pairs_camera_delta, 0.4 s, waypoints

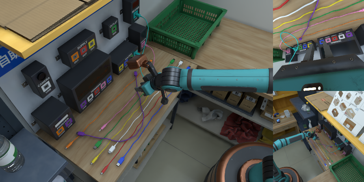R 17 -20 1006, -53 11 84, -66 58 -49, 30. Camera 906, 0 -63 -78

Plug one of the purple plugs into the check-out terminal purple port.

position x=+6 y=-60 z=+59 rotation rx=+3.9 ry=+19.4 rz=+25.4
